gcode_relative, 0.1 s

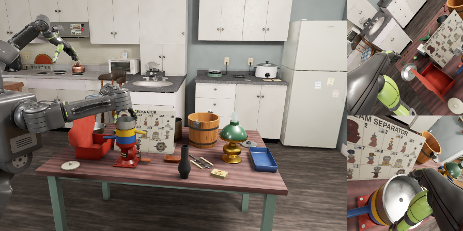R 611 -199 273, 0 1 -100, 94 -35 0, 96, tips 14 -17 120, 21 110 121, 4 109 124, -12 106 121, -28 103 103. L 484 80 612, 0 0 -100, -100 0 0, 96, tips 15 29 113, 21 -122 114, 4 -122 115, -13 -123 111, -29 -119 91. Base. Camera -537 -1082 748, 86 42 -30, 44 -90 1

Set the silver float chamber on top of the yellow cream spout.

T1 G91 G1 X0.1 Y0.0 Z-2.6
